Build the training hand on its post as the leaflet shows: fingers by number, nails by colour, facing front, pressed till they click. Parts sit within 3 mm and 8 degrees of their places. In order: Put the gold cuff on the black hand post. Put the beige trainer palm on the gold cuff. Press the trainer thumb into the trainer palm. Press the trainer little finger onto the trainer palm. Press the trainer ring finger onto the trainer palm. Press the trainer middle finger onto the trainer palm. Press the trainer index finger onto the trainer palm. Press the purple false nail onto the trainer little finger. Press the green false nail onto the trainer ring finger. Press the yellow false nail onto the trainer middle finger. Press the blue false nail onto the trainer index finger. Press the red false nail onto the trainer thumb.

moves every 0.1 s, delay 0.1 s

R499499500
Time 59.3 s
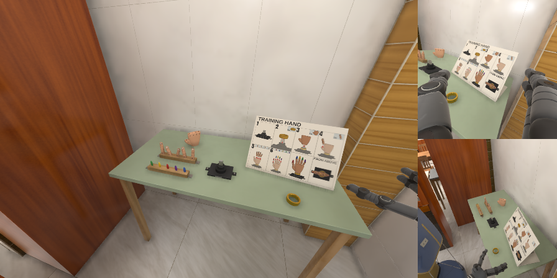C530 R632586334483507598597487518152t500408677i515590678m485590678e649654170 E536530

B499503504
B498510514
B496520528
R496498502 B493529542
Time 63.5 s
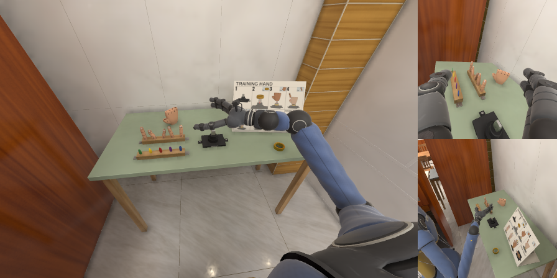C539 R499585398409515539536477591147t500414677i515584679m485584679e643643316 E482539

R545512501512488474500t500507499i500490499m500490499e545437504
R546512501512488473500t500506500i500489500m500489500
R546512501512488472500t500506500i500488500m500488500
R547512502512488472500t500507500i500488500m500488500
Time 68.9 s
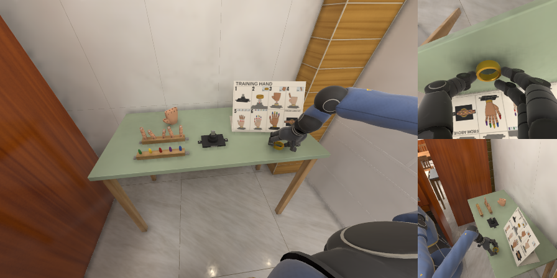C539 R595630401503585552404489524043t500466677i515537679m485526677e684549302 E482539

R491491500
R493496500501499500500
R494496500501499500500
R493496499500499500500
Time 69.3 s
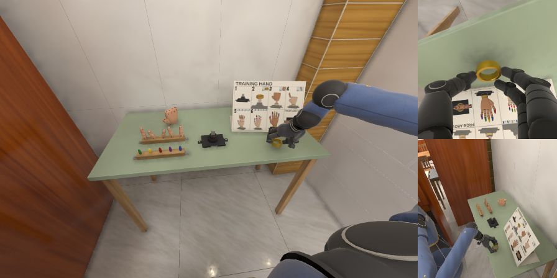C539 R592626402502585553403489522042t500467677i515537679m485526677e683554305 E482539

R493496500
R493496500500499499500
R493496500
R493496500500499500500
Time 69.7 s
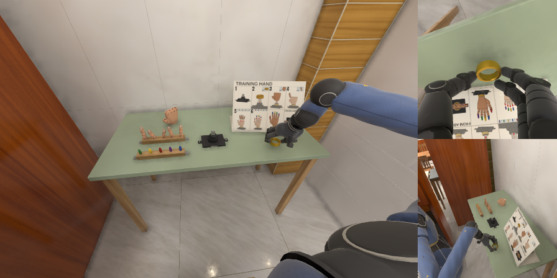C539 R589625402502585552403489520042t500467677i515537679m485526677e682558308 E482539

R494496500500499500500
R494496500500499500500
R493496500500499500500
R492496500500499500500e500498503
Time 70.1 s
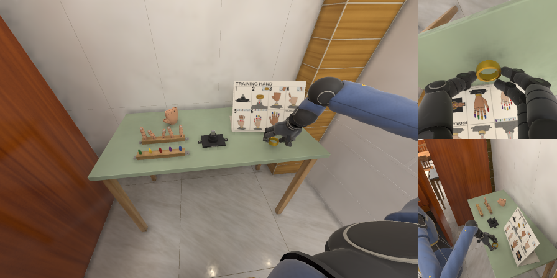C539 R587624403501585552402489519042t500467677i515537679m485526677e681561311 E482539

R493496500500499500500e500494501
R493495500500498500500e499493501
R493496500e501492501
R492496500500499500500e499494503
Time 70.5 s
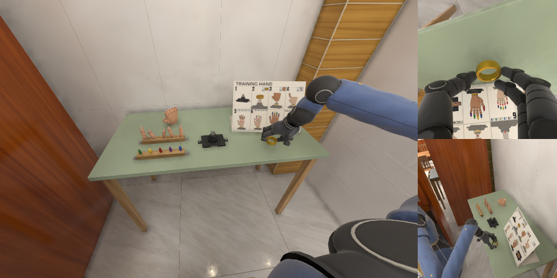C539 R584624403500585552402489517042t500467677i515537679m485526677e679562313 E482539

R491495500500499500500e499495504
R491496500500498500500e498495503
R491496500500498500500e499493503
R491496500500498500500e500493502
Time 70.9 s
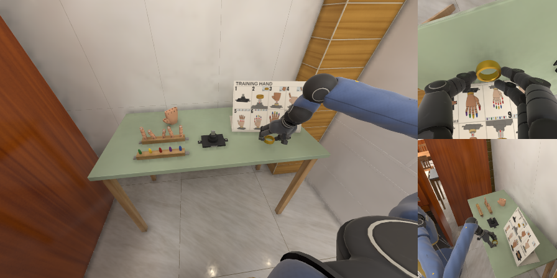C539 R581623404499585552402489515042t500467677i515537679m485526677e678560316 E482539

R490496501e499496504
R490496500501498500500e497498503
R491497500e498496503
R492496500500499500500e499494503
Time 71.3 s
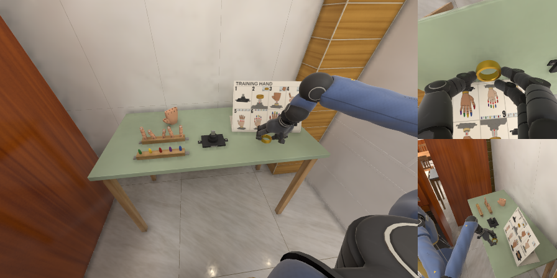C539 R577622404497585552401489513042t500467677i515537679m485526677e676559319 E482539

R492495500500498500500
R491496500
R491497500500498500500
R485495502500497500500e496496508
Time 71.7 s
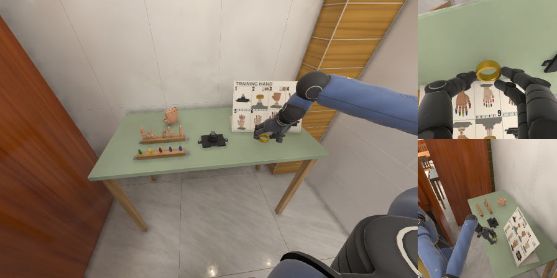C539 R574621405496585552401489510042t500467677i515537679m485526677e675558322 E482539

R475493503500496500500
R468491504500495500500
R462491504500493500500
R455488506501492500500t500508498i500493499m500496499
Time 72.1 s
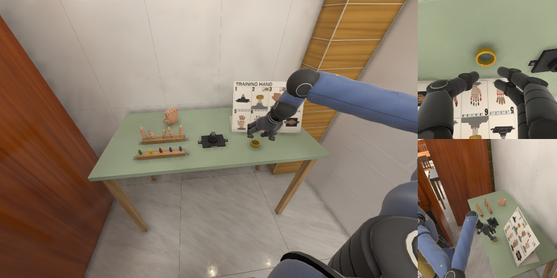C539 R563619407493585552401489504032t500472676i515528677m485526677e670557330 E482539

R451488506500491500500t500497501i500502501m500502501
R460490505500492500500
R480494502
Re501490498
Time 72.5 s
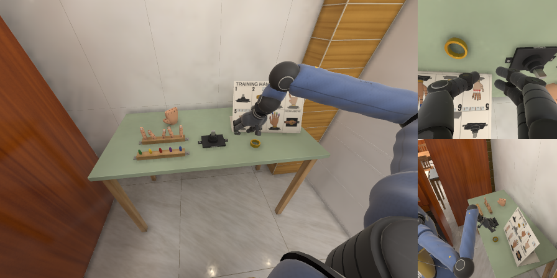C539 R546615409487585551401490492033t500471676i515527677m485527678e660554344 E482539

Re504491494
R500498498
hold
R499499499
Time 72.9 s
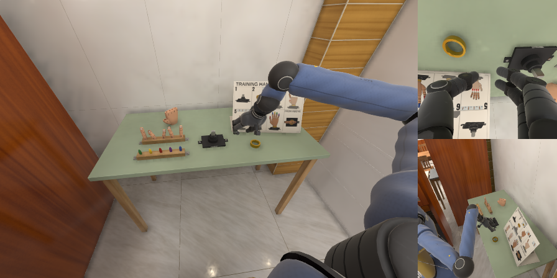C539 R545615409487585551401489492035t500470676i515528678m485528678e659552344 E482539

Rt500498500i500502500m500503500
R507499498500504500500t500489500i500511500m500511500e505497494
R518501498500509500500t500481500i500519500m500519500e509489489
R524502498500513500500t500483500i500517500m500517500e508483489
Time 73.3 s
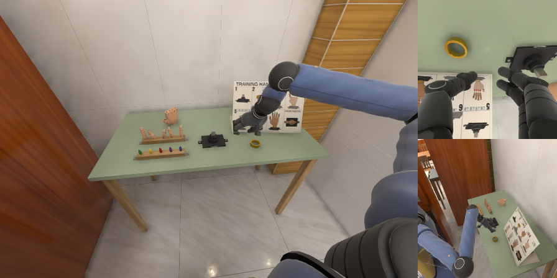C539 R548616409489585551401489496048t500464677i515534678m485534678e659551344 E482539

R525503497500513500500e508481488
R525503497500513499500e506480490
R524504498500512499500e504484492
R521507498500510499500e506494492
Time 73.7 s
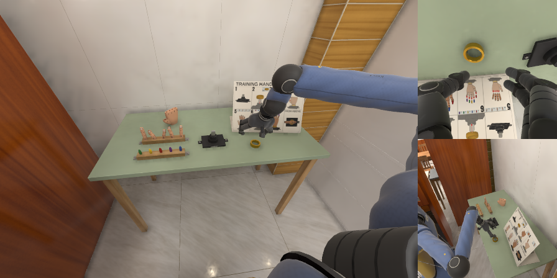C539 R559618409499585552402489516075t500450676i515548678m485548678e662542339 E482539

R517509498500507500500e505501492
R509505498500504500500
R502500499
hold
